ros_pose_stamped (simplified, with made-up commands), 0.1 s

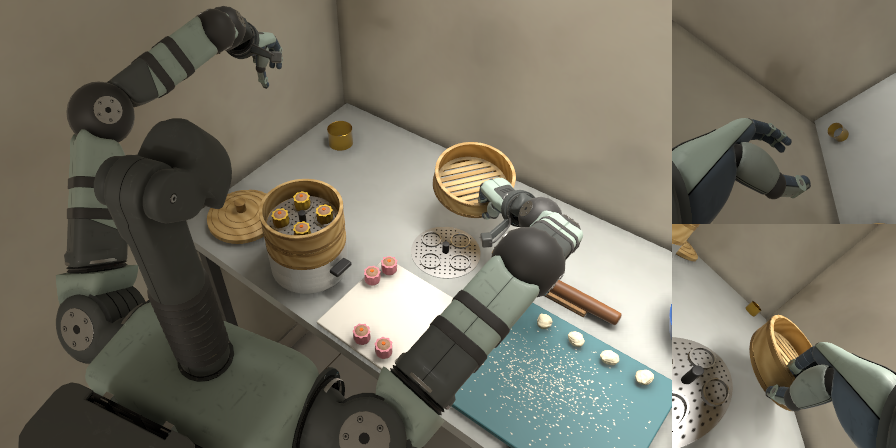R 683 -167 98, 28 28 -92, 66 64 40, 2, tips 13 29 105, 17 43 106, 3 43 104, -10 44 102. L 663 280 322, 13 2 -99, -98 -18 -13, 44, tips 13 -11 105, 20 -67 105, 5 -68 105, -8 -34 55. Base. Camera -239 -384 1022, 60 36 -72, 45 -89 -7
right_pose: {position: {x: 0.6828, y: -0.1670, z: 0.0982}, orientation: {x: 0.380, y: 0.902, z: 0.190, w: 0.077}}
right_gripper: {position: 0.0015}
right_thumb: {thumb_x: 0.0128, thumb_y: 0.0286, thumb_z: 0.1047}
right_index: {index_x: 0.0169, index_y: 0.0429, index_z: 0.1057}
right_middle: {middle_x: 0.0033, middle_y: 0.0426, middle_z: 0.1036}
right_ring: {ring_x: -0.0104, ring_y: 0.0435, ring_z: 0.1020}
left_pose: {position: {x: 0.6633, y: 0.2801, z: 0.3217}, orientation: {x: -0.766, y: 0.640, z: -0.041, w: 0.051}}
left_gripper: {position: 0.0442}
left_thumb: {thumb_x: 0.0127, thumb_y: -0.0106, thumb_z: 0.1045}
left_index: {index_x: 0.0202, index_y: -0.0672, index_z: 0.1055}
left_middle: {middle_x: 0.0053, middle_y: -0.0675, middle_z: 0.1051}
left_ring: {ring_x: -0.0079, ring_y: -0.0337, ring_z: 0.0550}
base: {forward: 0.0000, left: 0.0000, turn_left: 0.000}

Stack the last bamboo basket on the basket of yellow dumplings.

right_pose: {position: {x: 0.6565, y: -0.1398, z: 0.1337}, orientation: {x: 0.340, y: 0.918, z: 0.193, w: 0.068}}
right_gripper: {position: 0.0000}
right_thumb: {thumb_x: 0.0141, thumb_y: 0.0452, thumb_z: 0.0985}
right_index: {index_x: 0.0165, index_y: 0.0343, index_z: 0.1026}
right_middle: {middle_x: 0.0033, middle_y: 0.0416, middle_z: 0.1030}
right_ring: {ring_x: -0.0100, ring_y: 0.0410, ring_z: 0.1008}
left_pose: {position: {x: 0.6629, y: 0.2803, z: 0.3219}, orientation: {x: -0.766, y: 0.640, z: -0.042, w: 0.051}}
left_thumb: {thumb_x: 0.0128, thumb_y: -0.0107, thumb_z: 0.1045}
left_index: {index_x: 0.0201, index_y: -0.0673, index_z: 0.1055}
left_middle: {middle_x: 0.0052, middle_y: -0.0669, middle_z: 0.1052}
left_ring: {ring_x: -0.0080, ring_y: -0.0343, ring_z: 0.0543}
base: {forward: -0.0001, left: -0.0002, turn_left: 0.000}
